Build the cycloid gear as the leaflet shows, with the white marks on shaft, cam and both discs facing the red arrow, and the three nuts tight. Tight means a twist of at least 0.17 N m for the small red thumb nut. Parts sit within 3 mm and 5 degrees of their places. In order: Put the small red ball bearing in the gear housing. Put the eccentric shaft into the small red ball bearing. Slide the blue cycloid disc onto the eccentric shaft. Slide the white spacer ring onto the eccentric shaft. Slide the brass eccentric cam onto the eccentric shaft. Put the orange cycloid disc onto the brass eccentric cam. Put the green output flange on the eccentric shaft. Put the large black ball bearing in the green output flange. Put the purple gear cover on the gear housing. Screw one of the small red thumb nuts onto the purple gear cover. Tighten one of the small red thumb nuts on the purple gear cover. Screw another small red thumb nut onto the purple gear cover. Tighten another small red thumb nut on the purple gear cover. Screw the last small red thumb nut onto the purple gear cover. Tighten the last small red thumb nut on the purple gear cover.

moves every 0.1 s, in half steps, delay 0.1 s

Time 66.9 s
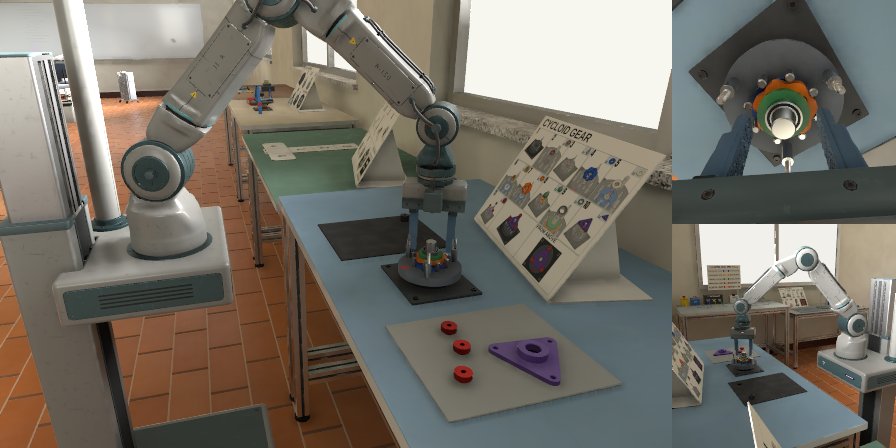C521 R543590459501600501597499476054e473482476

R542484400499494503500
R550504386501490502500
R550512386500490500500
R548514387499490498500
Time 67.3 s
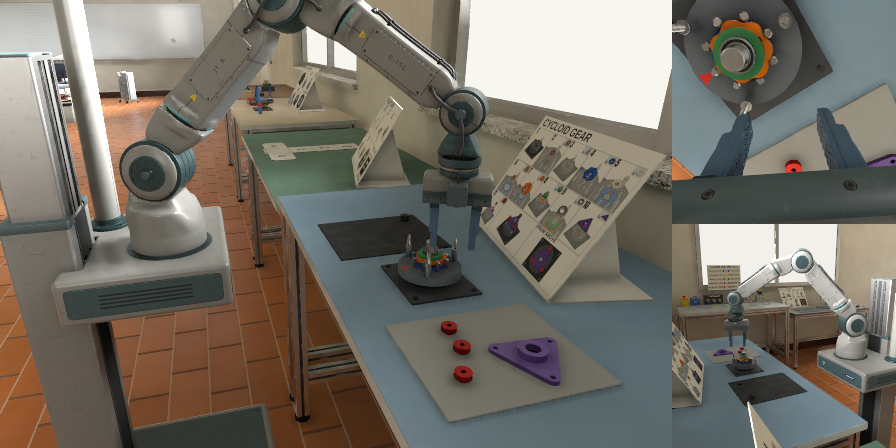C521 R552587439500600501598501481054e481489465

R548514387499490498500e546562441
R550514386500488500500
R550514386500488500500
R550516386499490498500
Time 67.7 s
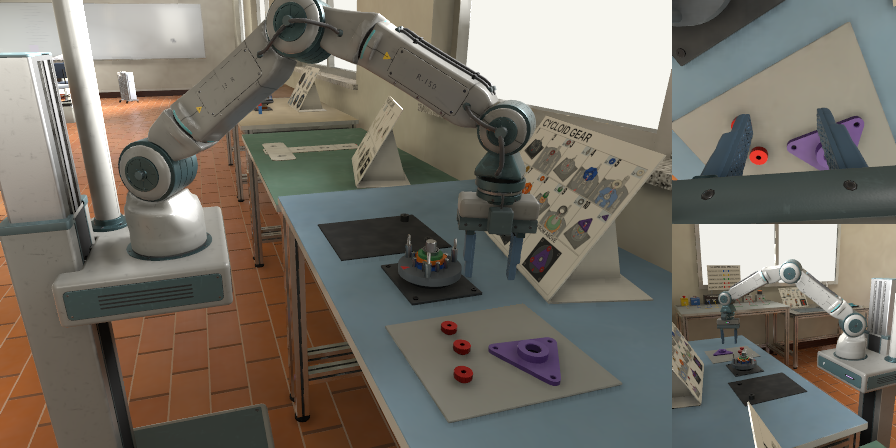C521 R562590416499600500599501488054e490504452

R542522400499492498500
R532532427
R518530459
R508516482
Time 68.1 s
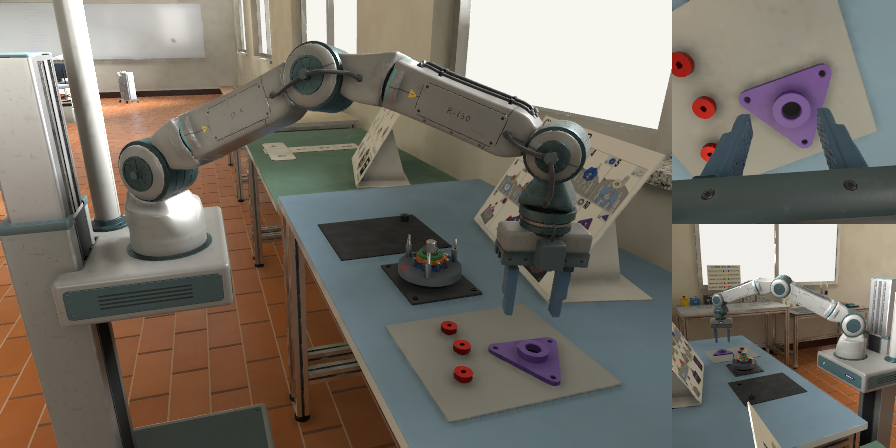C521 R569595398500600500600501493054e495520440

hold
hold
R501500502
hold
hold
